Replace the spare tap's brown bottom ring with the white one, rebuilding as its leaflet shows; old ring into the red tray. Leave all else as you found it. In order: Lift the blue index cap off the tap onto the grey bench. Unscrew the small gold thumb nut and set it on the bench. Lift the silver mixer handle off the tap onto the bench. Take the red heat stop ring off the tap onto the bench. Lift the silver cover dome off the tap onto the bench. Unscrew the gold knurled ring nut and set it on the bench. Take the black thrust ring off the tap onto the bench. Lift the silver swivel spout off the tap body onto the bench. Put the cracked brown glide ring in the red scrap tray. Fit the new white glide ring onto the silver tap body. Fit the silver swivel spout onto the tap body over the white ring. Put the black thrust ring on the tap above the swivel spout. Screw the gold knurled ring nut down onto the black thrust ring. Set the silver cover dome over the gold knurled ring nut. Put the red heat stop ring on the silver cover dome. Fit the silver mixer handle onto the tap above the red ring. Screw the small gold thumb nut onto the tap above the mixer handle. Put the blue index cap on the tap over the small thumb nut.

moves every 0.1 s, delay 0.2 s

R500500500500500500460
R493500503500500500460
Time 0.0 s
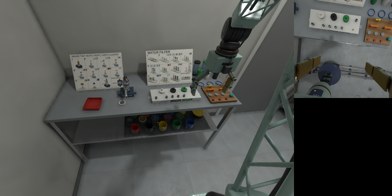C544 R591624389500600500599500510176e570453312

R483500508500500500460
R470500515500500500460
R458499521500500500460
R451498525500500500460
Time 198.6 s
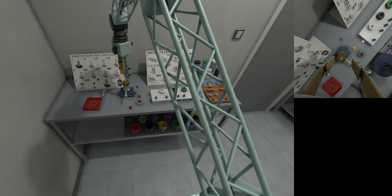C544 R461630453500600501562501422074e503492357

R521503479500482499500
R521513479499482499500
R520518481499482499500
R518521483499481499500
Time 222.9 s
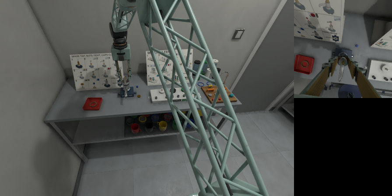C544 R459642455500600500599500511047e501498362

R508467497500489500500
R516475494500484500497
R525487491499483500500
R531503489499482500500
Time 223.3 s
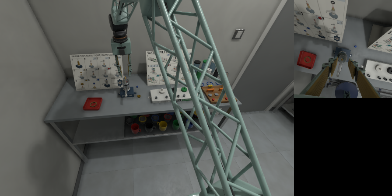C544 R462630454500600501598500521047e503493358

R532515489499482500500
R530524488499481500500
R527530490500481499500
R523533492500481499500
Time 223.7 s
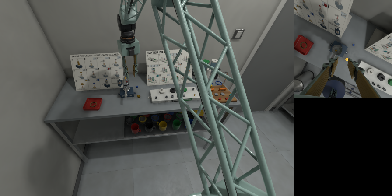C544 R474633450499600500589500546044e510487355

R518535493500481499500
R514539495500482499500
R509542497500484499500
R504545499500488500500
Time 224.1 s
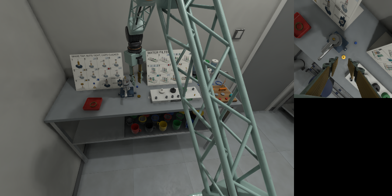C544 R483647446500600500572500569044e513489358

R501548499
R500542499
R500531500
R500517500
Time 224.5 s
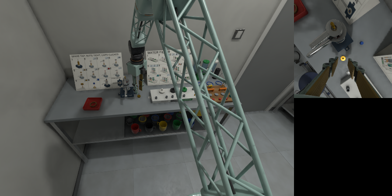C544 R485666445500600499562501579044e512498365

hold
R500500500
hold
hold
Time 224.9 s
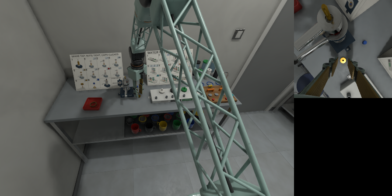C544 R485673446500600500562500579044e511502369

R500505500
R500510500
R500512500
R500509500
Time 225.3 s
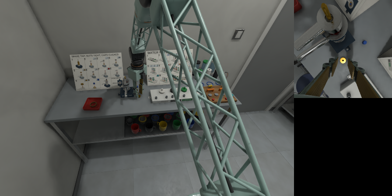C544 R485674446500600500562500579044e511503369

R500505500
hold
R500500500
R500500500500500500460
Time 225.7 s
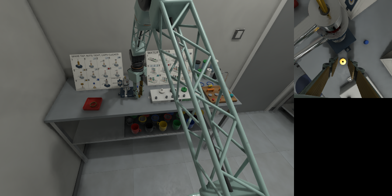C544 R485677446500600500562500579044e510505371

R500501500500500500460
R500500500500500500460
R500500500500500500468
hold
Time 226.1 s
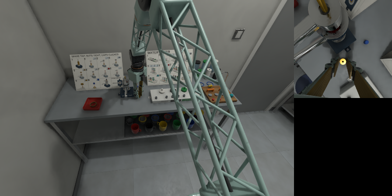C544 R485677446500600500562500579026e510505371

hold
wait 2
R500489500500498500500
R499476500500496500500
R498461500500492500500
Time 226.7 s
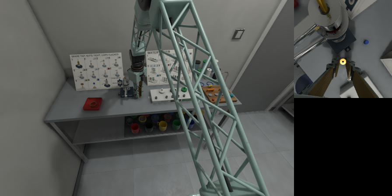C544 R485677446500600500562500579025e510505371

R495453502500489499500
R492448503499488499500
R488447505499488499500
R484450507499488500500
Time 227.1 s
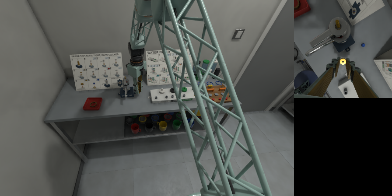C544 R484663446500600501553499585025e512497365

R479452508499487500500
R472456510499487500500
R467461512499488500500
R464471513500488500500
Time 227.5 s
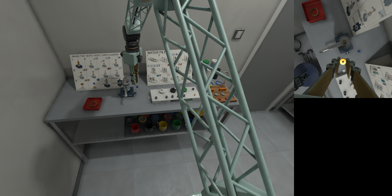C544 R477642448500600500537500593025e511489357

R465482513500489500500
R473496510501493501500
R484506507501496501500
hold
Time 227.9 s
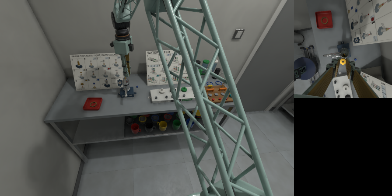C544 R464629453501600499520500598025e505491357

R498504501500499501500
hold
hold
R500500500
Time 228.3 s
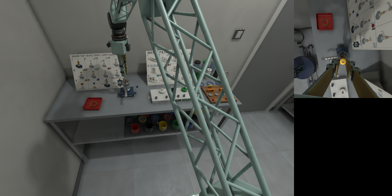C544 R459630455500600500516500599025e502494358

hold
R500503500
R500509500
R500514500
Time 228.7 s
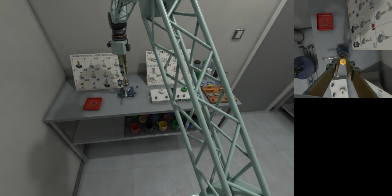C544 R459630455500600500516500599025e503494358

R500515500
R500512500
R500507500
hold
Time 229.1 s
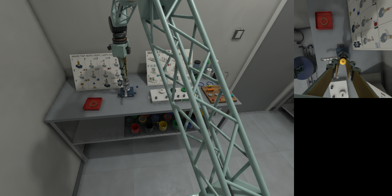C544 R459636455500600500516500599025e502496360

hold
hold
R500501500500517500500
R500501500500535500500
R500501500500542500500
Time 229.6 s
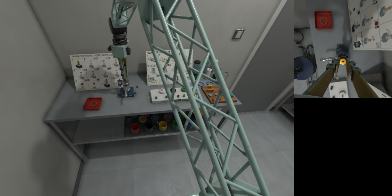C544 R459636455500600500516500599025e502496360

R500501500500542500500
R500501500500542500500
R500501500500543500500
R500501500500543500500
